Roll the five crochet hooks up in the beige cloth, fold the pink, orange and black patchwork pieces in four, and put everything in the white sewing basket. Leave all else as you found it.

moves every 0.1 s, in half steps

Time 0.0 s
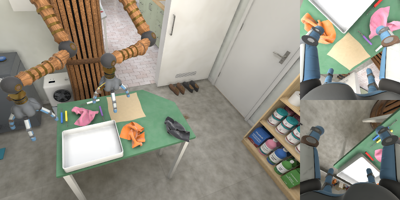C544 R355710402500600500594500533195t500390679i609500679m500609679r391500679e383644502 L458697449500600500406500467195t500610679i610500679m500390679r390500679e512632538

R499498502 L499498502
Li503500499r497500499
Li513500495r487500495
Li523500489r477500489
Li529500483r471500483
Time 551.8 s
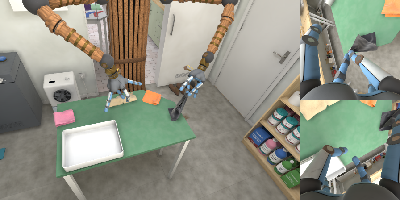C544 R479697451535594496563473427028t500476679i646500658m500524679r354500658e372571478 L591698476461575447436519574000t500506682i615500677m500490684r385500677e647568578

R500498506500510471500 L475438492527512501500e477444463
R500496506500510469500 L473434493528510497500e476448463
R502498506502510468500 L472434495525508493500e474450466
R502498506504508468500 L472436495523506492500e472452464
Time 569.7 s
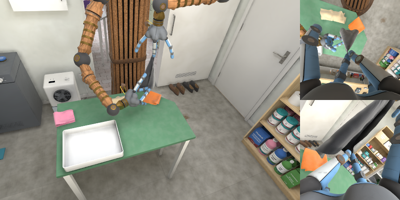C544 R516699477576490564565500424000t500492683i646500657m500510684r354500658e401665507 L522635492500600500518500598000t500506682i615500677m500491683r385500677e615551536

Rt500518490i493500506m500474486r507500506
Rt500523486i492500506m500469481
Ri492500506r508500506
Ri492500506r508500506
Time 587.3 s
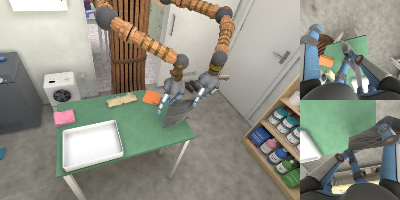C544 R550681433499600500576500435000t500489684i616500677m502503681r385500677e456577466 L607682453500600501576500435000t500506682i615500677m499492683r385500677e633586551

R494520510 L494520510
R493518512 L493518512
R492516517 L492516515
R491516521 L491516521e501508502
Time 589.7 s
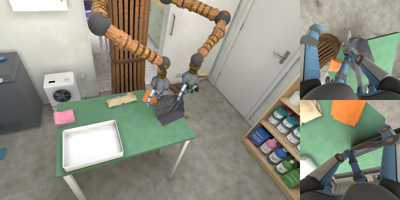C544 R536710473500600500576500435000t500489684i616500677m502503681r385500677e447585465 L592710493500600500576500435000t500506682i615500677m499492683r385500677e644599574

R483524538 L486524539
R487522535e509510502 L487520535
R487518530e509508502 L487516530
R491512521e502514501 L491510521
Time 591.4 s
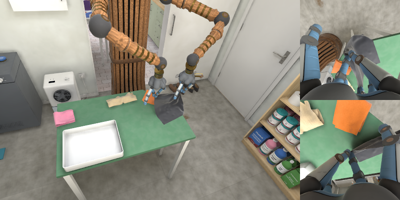C544 R533716482500600500576500435000t500489684i616500677m502503681r385500677e447587465 L589716502500600500576500435000t500506682i615500677m499492683r385500677e645602578

R500484485500506500500 L502484485500498500500
R503478479500510500500 L503478479500496500500
R505472474500512500500 L504472470500496500500
R508468469500512500500 L505466464500496500500
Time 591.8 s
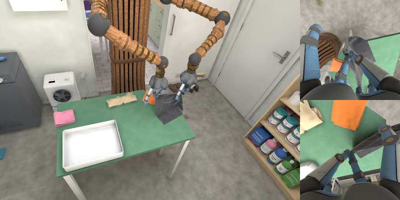C544 R534711476499600500571501429000t500489684i616500677m502503681r385500677e446585464 L591711496500600501578501437000t500506682i615500677m498492683r385500677e645600576

R509464464500514500500 L504462462500496500500
R509462462498516499500e502482499 L506462461499496498500
R507462463498516499500 L508462461499494498500e490484472
R507460465500514500500 L506462461500494500500e490478472
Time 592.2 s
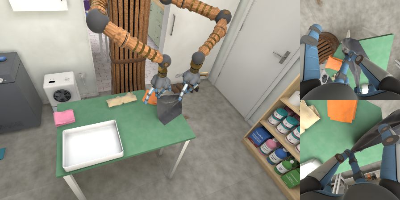C544 R536703468500600500562500422000t500489684i616500677m502503680r385500677e446581464 L593703487500600501580500440000t500506682i615500677m498492683r385500677e643596571

R509462462500514500500 L507460459498496501500
R507464463500516500500 L506464461500496500500
R507464463500516500500 L504464462500494500500
R505466465500516500500 L506466461
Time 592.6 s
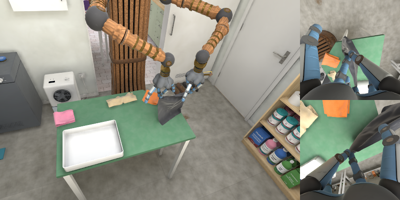C544 R539696461500600500554500416000t500489684i616500677m502503680r385500677e445578464 L594697479500600501582500443000t500506682i615500677m498492683r385500677e642592566

R505470465500516500500 L506468461500496500500
R506470467500516500500e509492502 L505468464499494498500
R504470468498516501500 L503470464499494498500
R502470468498516499500 L502470462498494501500
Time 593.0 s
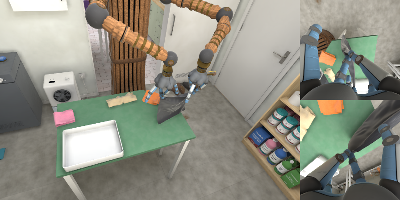C544 R540689452499600500542500409000t500489684i616500677m502503680r385500677e446575464 L596689469500600501584500446000t500506682i615500677m498492683r385500677e639589561

R502472468499516498500 L503472464498494501500
R503472466500516500500 L503472464499494498500e480490466
R504472470500516500500 L503472464499494498500e480488466
R502474470498516501500e513494503 L503472464e481492468
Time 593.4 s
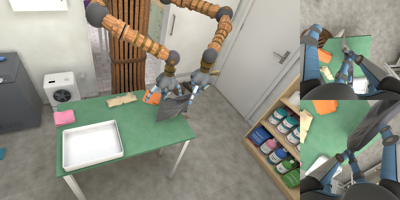C544 R542683445500600500530500405000t500489684i616500677m502503680r385500677e446574464 L598684461500600500587500450000t500506682i615500677m498492683r385500677e636587556

R503476472498514501500e515496502 L501476466500496500500e482496472
R503478474500514500500e513500503 L504480470500494500500e479498468
R502486477500512500500e513506503 L503484472
R503488479499512498500e513510501 L501488473498496501500
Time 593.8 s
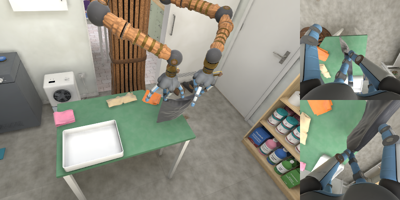C544 R543679439499600500521500402000t500489684i616500677m502503680r385500677e448572465 L599680454500600501588500453000t500506682i615500677m498492683r385500677e633585551

R501492481499512498500e513510501 L501492475
R499494482498510501500 L502494477499496498500
R500496484498510501500 L501494479
R500494485500510500500 L501494479
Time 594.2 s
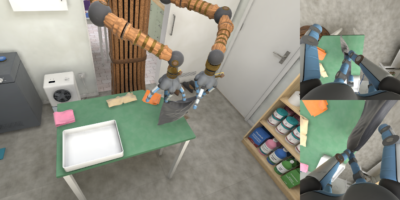C544 R544678434499600500512500401000t500489684i616500677m502503680r385500677e449572465 L600679448500600501589500455000t500506682i615500677m498492683r385500677e630585547

R501494487500508500500 L499494482498498501500
R499496490499506498500 L500496485498496501500
R498496494 L500496492
R498496499498502501500 L499496496
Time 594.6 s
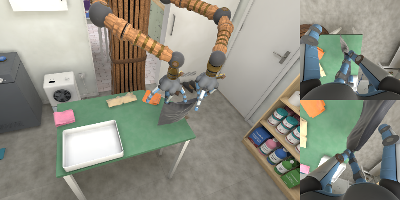C544 R544678432500600500509500400000t500489684i616500677m502503680r385500677e450573465 L600679445500600500590500457000t500506682i615500677m498492683r385500677e629586545

R498498501
hold
hold
hold
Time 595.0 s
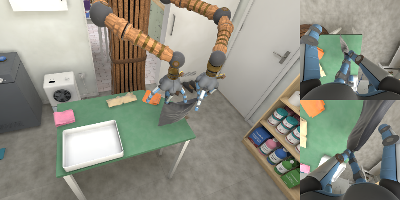C544 R544678432499600499508499400000t500489684i616500677m502503680r385500677e450573465 L601679445500600500590500457000t500506682i615500677m498492683r385500677e628586545

hold
hold
hold
hold
L496496501502500499500
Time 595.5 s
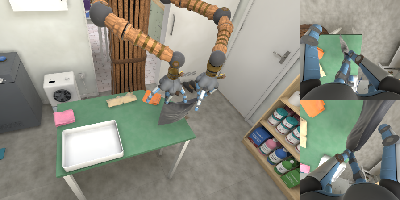C544 R544678432499600499508499400000t500489684i616500677m502503680r385500677e450573465 L601679445500600500590500457000t500506682i615500677m498492683r385500677e628586545

hold
hold
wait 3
R497500503 L499500502
R497502503 L499504502
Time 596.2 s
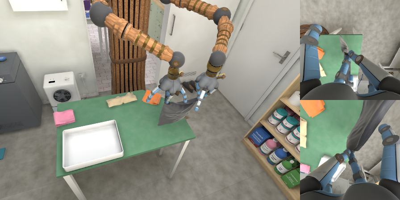C544 R544678432499600499508499400000t500489684i616500677m502503680r385500677e450573465 L601679445500600501590500457000t500506682i615500677m498492683r385500677e628586544

R499508504 L499510504
R499512504 L499514504
R500516506 L501518504
R500518506 L501520504
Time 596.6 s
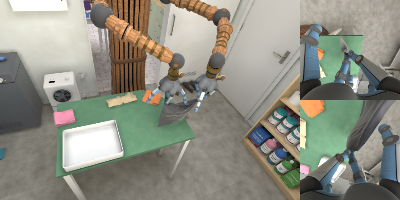C544 R545681432499600499508500400000t500489684i616500677m502503680r385500677e451575465 L601682445500600501590500457000t500506682i615500677m498492683r385500677e628588544

R500518506e513518503 L500522506
R498518509e515516502 L498522509
R495516514e507514504 L497518511e495510495
R493516519e500516500 L494516516
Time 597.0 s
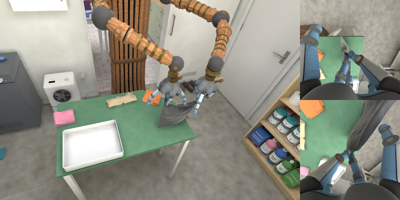C544 R545685434499600499508499400000t500489684i616500677m502503680r385500677e452577465 L601687447500600501590500457000t500506682i615500677m498492683r385500677e628591545

R490516523e498512501 L492516523
R487518528e500508500 L489516528
R487516530502500499500 L489516530
R487514530 L487514530
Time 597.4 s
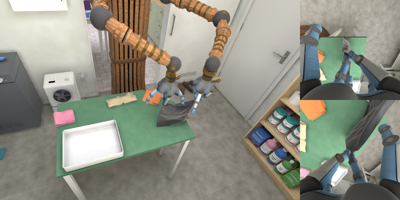C544 R544689439499600499508499400000t500489684i616500677m502503680r385500677e450577465 L600691451500600500590500457000t500506682i615500677m498492683r385500677e631591548

R487520535 L486518533
R485520535 L486518533
R483520536 L485520535
R483522538e498508499 L484522540e503514503
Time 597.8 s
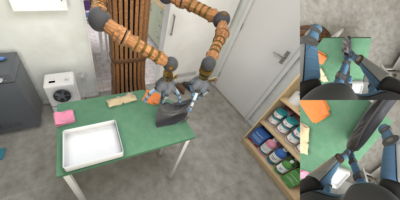C544 R541694447500600500508500400000t500489684i616500677m502503680r385500677e447578465 L597696459500600500590500457000t500506682i615500677m498492683r385500677e633594552

R484522540e500508500 L484522542
R484522542e498512499 L484520542
R484524540e498514499 L484522542
R484524540e499512498 L484522540
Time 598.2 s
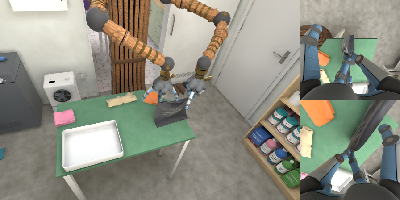C544 R538699454500600500508500400000t500489684i616500677m502503680r385500677e446579464 L595700467500600500590500457000t500506682i615500677m498492683r385500677e636596557

R484526542 L482524540
R484524540 L484522542
R484524540 L484524542
R482524540 L484524542
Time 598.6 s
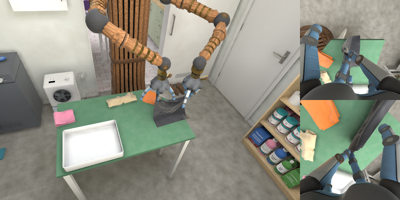C544 R535705464500600500508500400000t500489684i616500677m502503680r385500677e445581464 L591707476500600500590500457000t500506682i615500677m498492683r385500677e639599562

R482526540e504510501 L484522540
R484526540e504512501 L482522540
R484524542e502516501 L484522542e503514510
R482524540e500518500 L484524542e503512512
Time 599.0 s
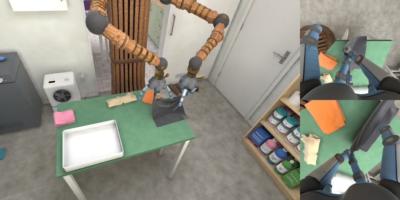C544 R532711471500600500508500400000t500489684i616500677m502503680r385500677e445583464 L589711484500600500590500457000t500506682i615500677m498492683r385500677e640602566

R485520535e504514501 L485520537
R487520530 L486516531
R491512521 L489510522
R493506514 L493506514
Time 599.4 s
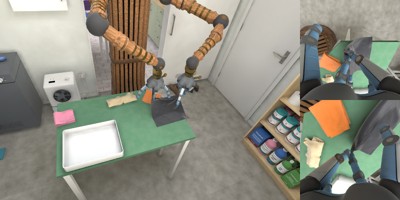C544 R529715478500600500508500400000t500489684i616500677m502503680r385500677e445585464 L586716491500600500590500457000t500506682i615500677m498492683r385500677e641604569

hold
R497500503
hold
hold
hold
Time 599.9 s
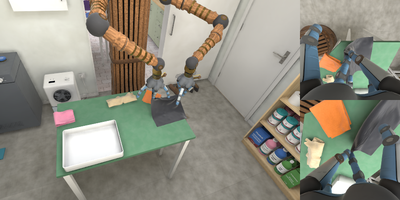C544 R529716479500600500508500400000t500489684i616500677m502503680r385500677e445585464 L586717492500600501590500457000t500506682i615500677m498492683r385500677e641604570

R498500499 L499498498
R500500492 L500500494
R504502482 L503500489
R506504476 L505500482
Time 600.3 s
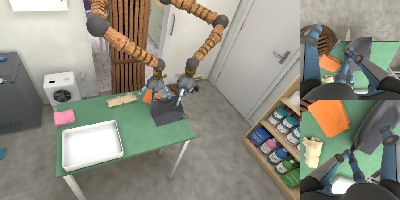C544 R530717477499600500508500400000t500489684i616500677m502503680r385500677e445586464 L587717490500600501590500457000t500506682i615500677m498492683r385500677e641604569

R508506469 L508502477
R511508464e511512503 L510506475e488502480
R510510462 L511508472
R510510460 L509510473
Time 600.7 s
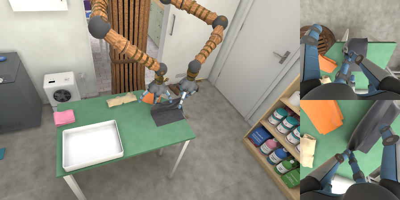C544 R533718469499600501508501400000t500489684i616500677m502503680r385500677e447588465 L589718485500600501590501457000t500506682i615500677m498492683r385500677e639605565

R510512462 L509512473
R510514462 L511514472
R510518462e516524506 L509518473
R510520462498502499500e521524507 L509520473
